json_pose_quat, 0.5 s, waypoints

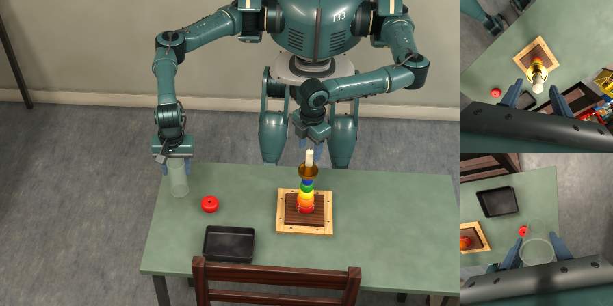R 581 -378 250, -1 0 -100, 8 -100 0, 52. L 503 -8 282, 0 1 -100, 77 64 1, 54. Base. Camera 1668 -62 1464, -69 -10 -72, -11 99 -3
{"right": {"position": [0.581, -0.378, 0.250], "rotation": [0.001, 0.999, 0.041, -0.006], "gripper": 0.052}, "left": {"position": [0.503, -0.008, 0.282], "rotation": [0.003, -0.422, -0.907, -0.005], "gripper": 0.054}, "base": [0.000, 0.000, 0.000]}

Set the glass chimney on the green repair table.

{"right": {"position": [0.586, -0.410, 0.128], "rotation": [0.001, 0.996, 0.089, -0.004], "gripper": 0.048}}
